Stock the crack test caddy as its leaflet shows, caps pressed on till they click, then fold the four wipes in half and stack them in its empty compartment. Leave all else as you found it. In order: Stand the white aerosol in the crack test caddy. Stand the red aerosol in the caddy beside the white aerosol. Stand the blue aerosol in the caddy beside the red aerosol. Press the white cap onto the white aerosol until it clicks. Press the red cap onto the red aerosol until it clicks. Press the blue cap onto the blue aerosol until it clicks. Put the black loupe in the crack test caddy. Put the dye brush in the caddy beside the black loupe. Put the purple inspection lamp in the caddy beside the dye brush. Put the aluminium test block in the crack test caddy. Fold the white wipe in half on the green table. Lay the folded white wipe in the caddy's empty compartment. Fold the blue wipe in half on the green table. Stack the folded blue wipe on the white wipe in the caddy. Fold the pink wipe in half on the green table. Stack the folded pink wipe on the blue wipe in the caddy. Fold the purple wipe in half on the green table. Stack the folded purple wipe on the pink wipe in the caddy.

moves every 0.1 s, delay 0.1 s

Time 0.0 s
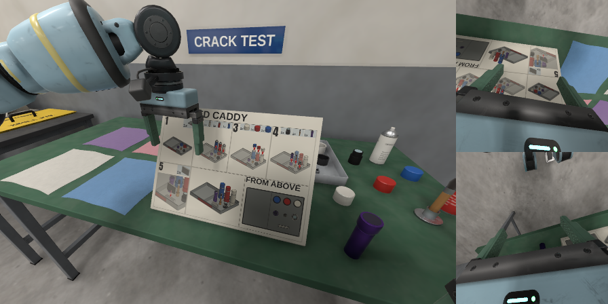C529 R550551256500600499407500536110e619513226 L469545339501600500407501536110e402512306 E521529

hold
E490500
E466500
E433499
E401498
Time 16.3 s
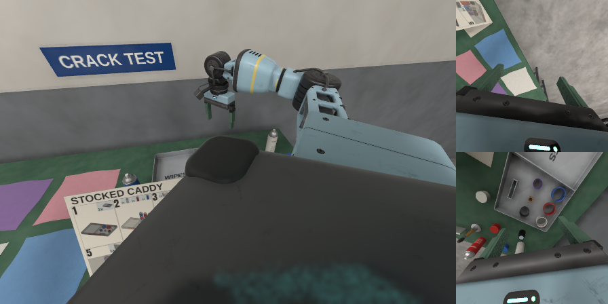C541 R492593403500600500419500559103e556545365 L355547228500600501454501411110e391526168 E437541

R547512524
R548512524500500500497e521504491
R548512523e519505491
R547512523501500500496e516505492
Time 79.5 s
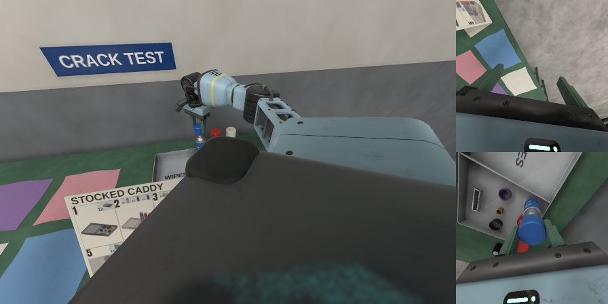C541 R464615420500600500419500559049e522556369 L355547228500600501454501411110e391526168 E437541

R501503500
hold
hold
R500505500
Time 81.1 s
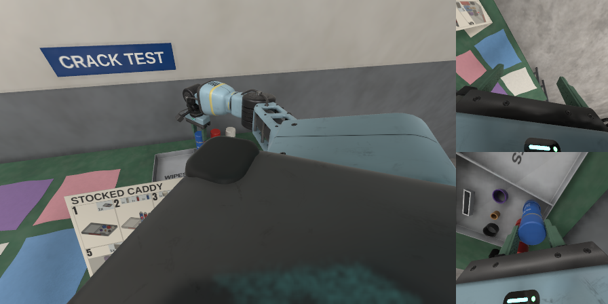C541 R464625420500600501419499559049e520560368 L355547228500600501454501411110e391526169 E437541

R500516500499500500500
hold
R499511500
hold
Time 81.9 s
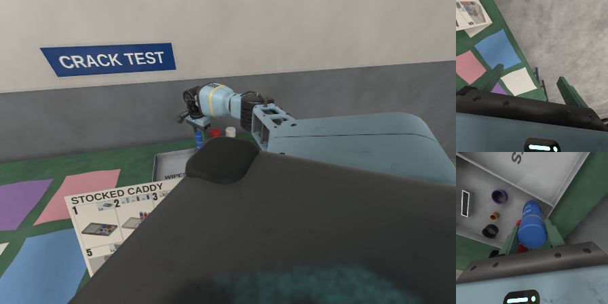C541 R464627420500600500419500559049e519561368 L355547228500600501454501411110e391526169 E437541

R500495500
R500492500
R500491500
R500495499
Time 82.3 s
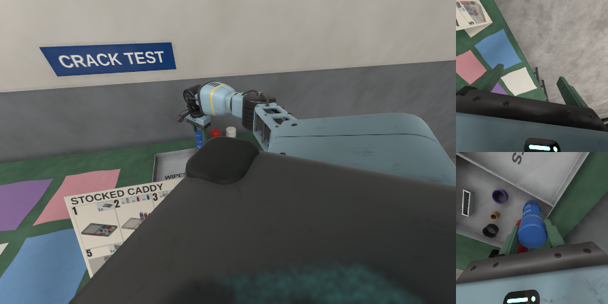C541 R464625420500600500419500559049e520560368 L355546228500600501454501411110e391525168 E437541

R500498500
hold
hold
R500504499
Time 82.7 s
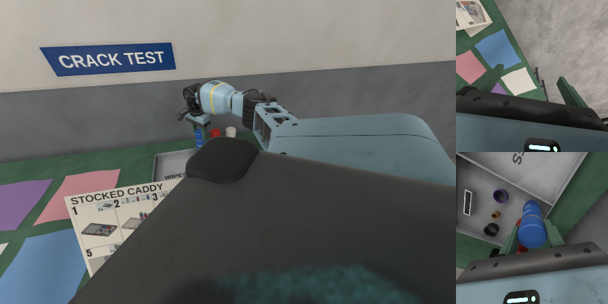C541 R464624420500600500419500559049e520560368 L355547228500600501454501411110e391525168 E437541

R500507499
R500509500
R500507500
R500504500
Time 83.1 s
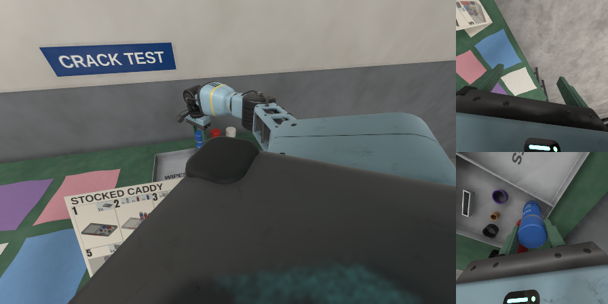C541 R464626420500600500419500559049e520561368 L355547228500600501454501411110e391526168 E437541

hold
hold
hold
R501503500500500500510
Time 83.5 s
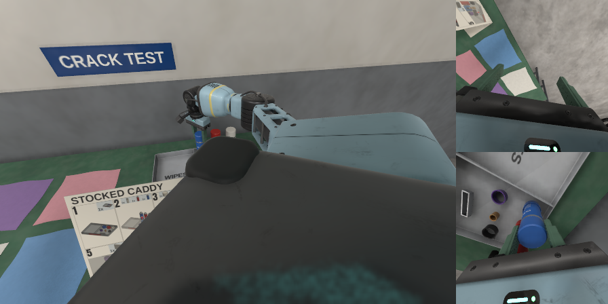C541 R464627420500600500419500559049e519561368 L355547228500600501454501411110e391526168 E437541

R501502500500500500509
R500498500
R500494500
R500493500
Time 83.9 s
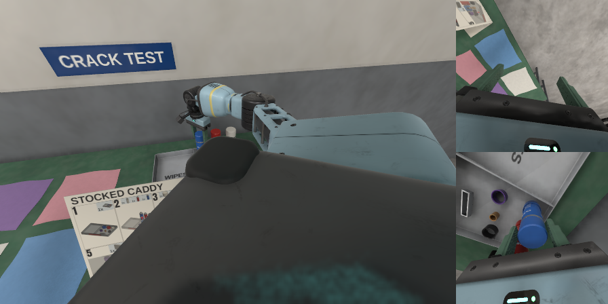C541 R464627420500600500419500559058e520561368 L355547228500600501454501411110e391526168 E437541

R500494500
hold
hold
R500500500500500500460
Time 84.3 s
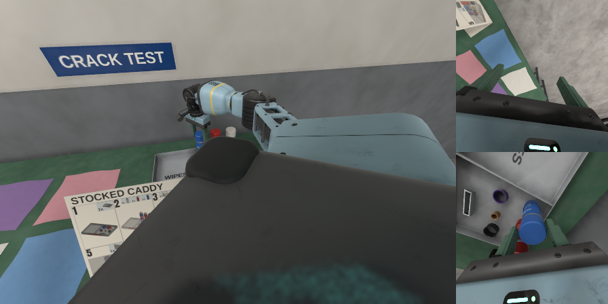C541 R464625420500600500419500559058e520560368 L355547228500600501454501411110e391526168 E437541

R500500500500500500460
R500500500500500500460
R500500500500500500490
R500500500500500500490
R500500500500500500490
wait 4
R500498500
R500496500
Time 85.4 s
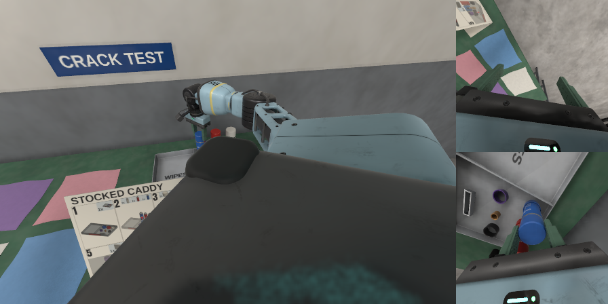C541 R464625420500600500419500559049e520560368 L355547228500600501454501411110e391526168 E437541

R500494500
R500494499
hold
R500498500
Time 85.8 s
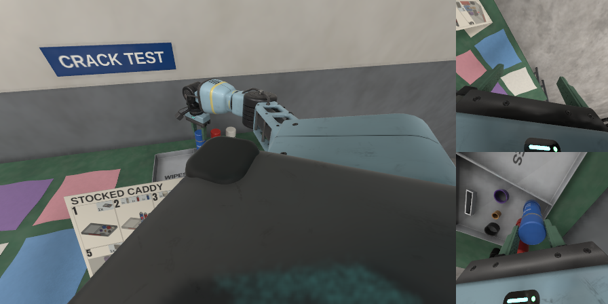C541 R464623420500600500419500559049e521559368 L355547228500600501454501411110e391526168 E437541

hold
hold
R500502500
R500505500
R500507499
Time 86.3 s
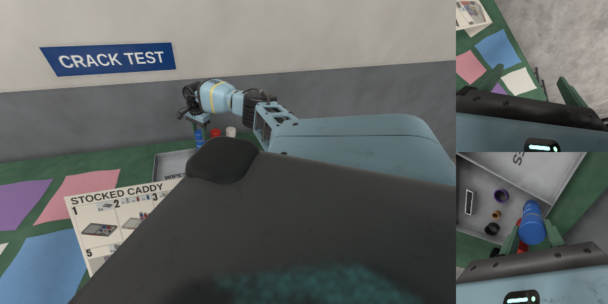C541 R464623420500600500419500559049e521559368 L355547228500600501454501411110e391526168 E437541

R500507500
R500504500
hold
hold
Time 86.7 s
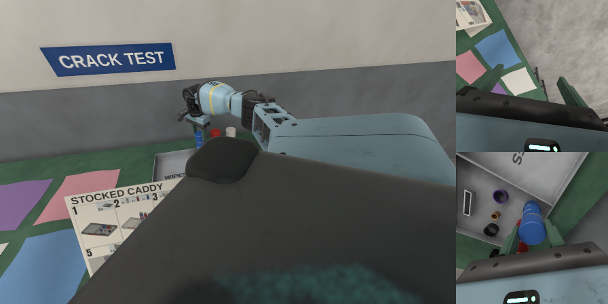C541 R463625420500600500419500559049e520560368 L355547228500600501454501411110e391526168 E437541

hold
R501502500500500500519
R500501500
hold
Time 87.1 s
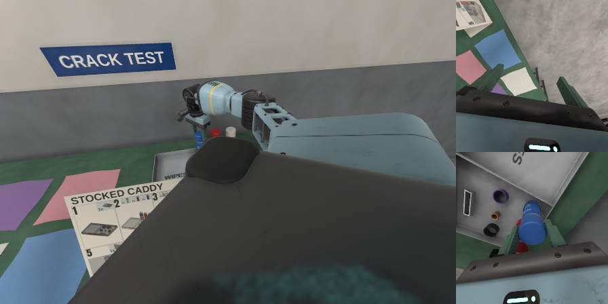C541 R464625420500600500419500559059e520560368 L355547228500600501454501411110e391526168 E437541

hold
hold
hold
hold
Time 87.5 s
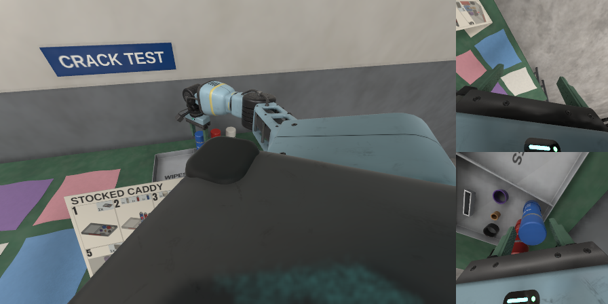C541 R464625420500600500419500559068e520560368 L355547228500600501454501411110e391526168 E437541

hold
R501492500
R501482500
R504470500
R510465500500499500500
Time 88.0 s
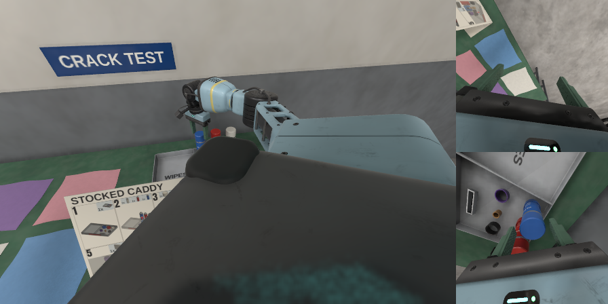C541 R464620420500600500419500559068e521559368 L355547228500600501454501411110e391526168 E437541

R528474501500495500500
R545488501500491500497
R555498501499490500500
R556500501499490500500
